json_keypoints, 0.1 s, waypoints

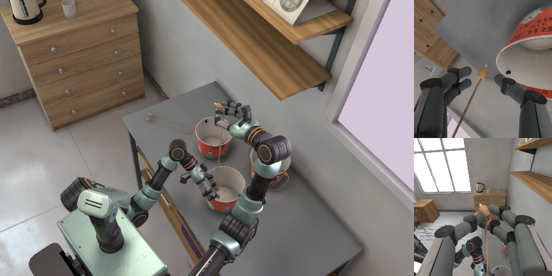R 520 75 691, 7 98 -18, 100 -7 0, 0, tips 0 -6 144, 12 17 148, -12 -1 142. L 524 65 218, 24 -69 -68, 70 61 -37, 37, tips 0 28 145, 12 -27 146, -12 -27 147. Base. Camera -88 -508 1576, 44 46 -77, 75 -66 4
{"right": {"points": [511.4, -42.7, 712.5, 509.7, 75.8, 691.1, 529.6, 74.4, 691.1], "thumb": [0.0, -6.5, 143.8], "index": [11.5, 16.6, 148.4], "middle": [-11.5, -0.9, 142.0]}, "left": {"points": [495.0, 148.3, 299.1, 544.1, 82.4, 207.1, 503.8, 47.7, 228.3], "thumb": [0.0, 27.5, 145.0], "index": [11.5, -26.7, 146.5], "middle": [-11.5, -26.9, 146.7]}, "base": [0.0, 0.0, 0.000]}

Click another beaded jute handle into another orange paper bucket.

{"right": {"points": [511.6, -41.9, 712.2, 509.7, 76.6, 691.0, 529.7, 75.2, 691.1], "thumb": [0.0, 4.7, 137.8], "index": [11.5, -3.3, 140.4], "middle": [-11.5, -1.5, 141.9]}, "left": {"points": [494.4, 148.9, 298.5, 541.8, 80.1, 209.1, 507.8, 50.8, 226.7], "thumb": [0.0, 23.5, 145.0], "index": [11.5, -21.7, 146.5], "middle": [-11.5, -21.9, 146.7]}, "base": [0.2, 0.1, 0.000]}
